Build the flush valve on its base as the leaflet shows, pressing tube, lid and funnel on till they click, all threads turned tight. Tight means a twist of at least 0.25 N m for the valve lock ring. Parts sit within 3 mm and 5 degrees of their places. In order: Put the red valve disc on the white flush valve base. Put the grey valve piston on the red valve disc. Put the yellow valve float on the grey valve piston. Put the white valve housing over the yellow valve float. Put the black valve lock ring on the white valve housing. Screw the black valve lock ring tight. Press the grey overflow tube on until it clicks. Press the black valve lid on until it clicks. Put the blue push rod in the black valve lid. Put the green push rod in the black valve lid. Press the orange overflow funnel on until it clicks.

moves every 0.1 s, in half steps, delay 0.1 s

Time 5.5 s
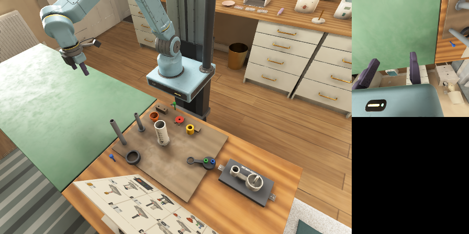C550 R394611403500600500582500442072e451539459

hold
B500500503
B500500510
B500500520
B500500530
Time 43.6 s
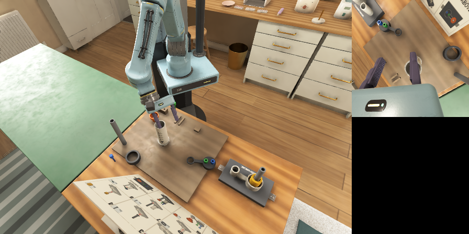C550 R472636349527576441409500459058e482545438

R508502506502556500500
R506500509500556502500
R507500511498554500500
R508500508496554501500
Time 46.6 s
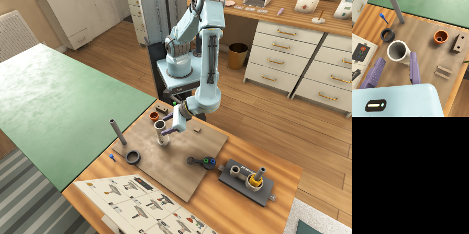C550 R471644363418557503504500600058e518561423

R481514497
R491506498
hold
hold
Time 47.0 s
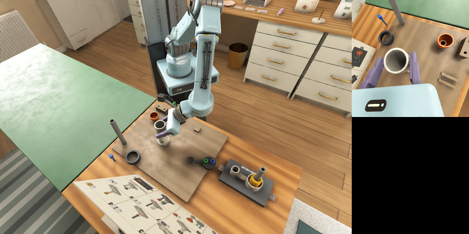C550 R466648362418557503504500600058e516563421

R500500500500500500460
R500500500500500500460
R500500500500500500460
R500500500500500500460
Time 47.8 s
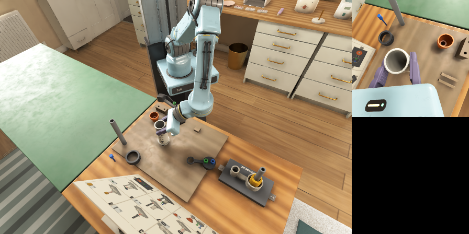C550 R466648362418557504504500600043e516563421

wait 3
R500486500
R503470497500498500500
R519454485498488500500
R535446468500476500500
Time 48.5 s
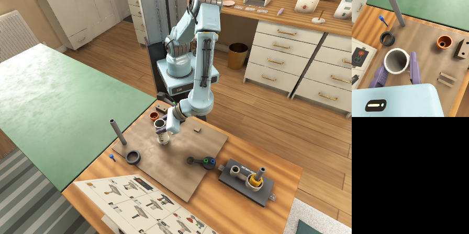C550 R466646362418557504504500600043e515561422

R546450460500462500500
R548460455500450500500
R548468455500446500500
R550472454500446500500
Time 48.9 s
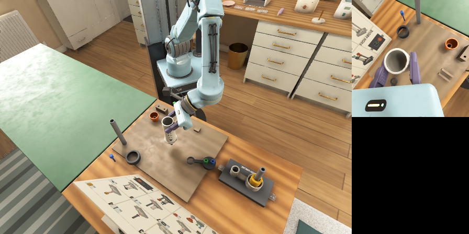C550 R475634354420557481476500597043e516556429

R552472454498446500500
R555474455498444500500
R555476455500444500500
R555478455500446498500
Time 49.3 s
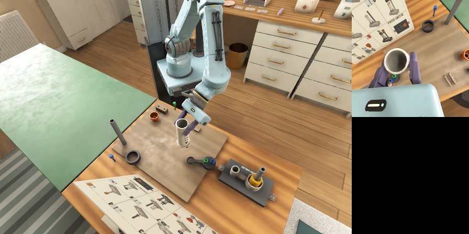C550 R485629345432557454443500582043e515551436

R557478455500444498500
R557478455500444500500
R559478454500444500500
R557480457500446498500
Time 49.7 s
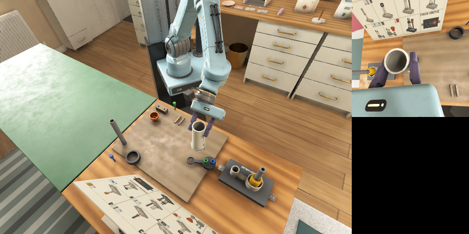C550 R500623334461557428412499547043e511548438

R558480459500446498500
R560480458500444500500
R562482458500444500500
R560482458500444498500
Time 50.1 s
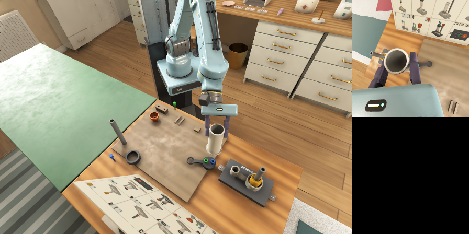C550 R513619325494558419400499507043e507548437

R560482458500444498500
R558482461500446500500
R558484461500444500500
R558484461500444498500
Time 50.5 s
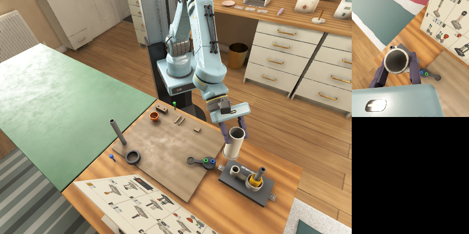C550 R527615316527558423406499466043e506552430

R558486461500446498500
R558488461500446498500
R558492461500454498500
R556494459500462500500
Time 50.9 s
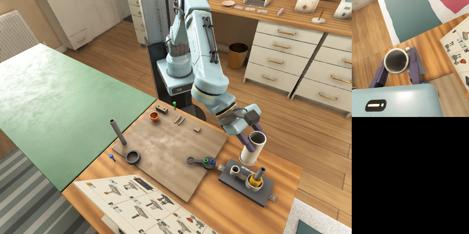C550 R540612308556558441428500431043e503562418

R544504468500476500500
R526518479500490500500
R514538488
R507562496
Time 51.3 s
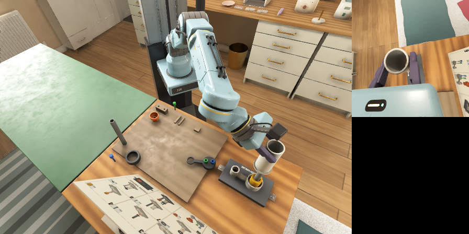C550 R549613302566558453442500418042e504575407

R502570500
R498560500
R498540500
R500522500
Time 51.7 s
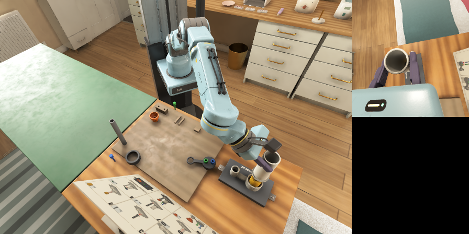C550 R550627301567558453443500418042e505579404

R500510500
hold
hold
hold
